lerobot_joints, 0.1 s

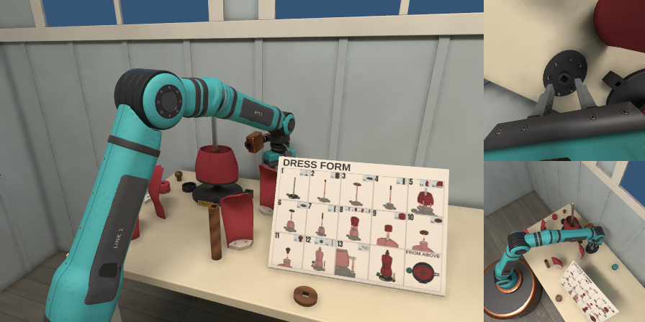R joints 44 24 88 0 67 -64, 644 -568 67, 0 0 -100, -34 94 0, 41. Base. Camera -418 -327 582, 92 -9 -37, -10 -99 -2
{"j1.pos": 44.2, "j2.pos": 24.4, "j3.pos": 88.0, "j4.pos": 0.0, "j5.pos": 67.3, "j6.pos": -64.4, "grip.pos": 37, "forward.pos": 0.0, "left.pos": 0.0, "turn_left.pos": 0.0}

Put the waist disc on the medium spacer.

{"j1.pos": 44.2, "j2.pos": 24.7, "j3.pos": 88.6, "j4.pos": 0.1, "j5.pos": 66.4, "j6.pos": -64.4, "grip.pos": 37, "forward.pos": 0.0, "left.pos": -0.2, "turn_left.pos": 0.0}
